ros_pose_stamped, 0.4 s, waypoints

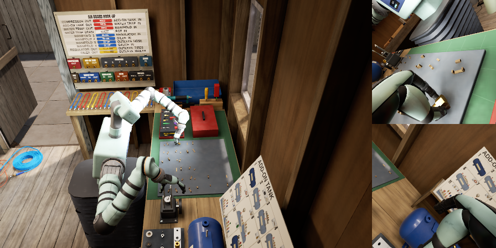R 387 -398 360, 0 0 -100, 100 0 0, 81, tips 13 -10 103, 18 89 104, 3 90 105. L 420 317 24, 0 0 -100, 43 90 0, 6, tips 13 -25 104, 13 -50 105, 5 -36 60. Base. Camera 424 -1234 1359, 3 80 -60, 100 -6 -2
right_pose: {position: {x: 0.3871, y: -0.3983, z: 0.3597}, orientation: {x: -0.707, y: -0.707, z: 0.000, w: 0.001}}
right_gripper: {position: 0.0806}
right_thumb: {thumb_x: 0.0127, thumb_y: -0.0104, thumb_z: 0.1033}
right_index: {index_x: 0.0178, index_y: 0.0890, index_z: 0.1043}
right_middle: {middle_x: 0.0034, middle_y: 0.0897, middle_z: 0.1053}
left_pose: {position: {x: 0.4203, y: 0.3166, z: 0.0239}, orientation: {x: 0.219, y: 0.976, z: 0.001, w: 0.000}}
left_gripper: {position: 0.0057}
left_thumb: {thumb_x: 0.0125, thumb_y: -0.0248, thumb_z: 0.1043}
left_index: {index_x: 0.0134, index_y: -0.0498, index_z: 0.1051}
left_middle: {middle_x: 0.0054, middle_y: -0.0364, middle_z: 0.0597}
base: {forward: 0.0000, left: 0.0000, turn_left: 0.000}

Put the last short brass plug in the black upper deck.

right_pose: {position: {x: 0.3868, y: -0.3982, z: 0.3598}, orientation: {x: -0.707, y: -0.707, z: -0.001, w: 0.001}}
right_thumb: {thumb_x: 0.0126, thumb_y: -0.0103, thumb_z: 0.1033}
left_pose: {position: {x: 0.4189, y: 0.3195, z: 0.0489}, orientation: {x: 0.215, y: 0.977, z: 0.000, w: 0.000}}
left_gripper: {position: 0.0000}
left_thumb: {thumb_x: 0.0136, thumb_y: -0.0318, thumb_z: 0.1033}
left_index: {index_x: 0.0144, index_y: -0.0438, index_z: 0.1041}
left_middle: {middle_x: 0.0054, middle_y: -0.0365, middle_z: 0.0561}
base: {forward: 0.0000, left: 0.0001, turn_left: 0.000}
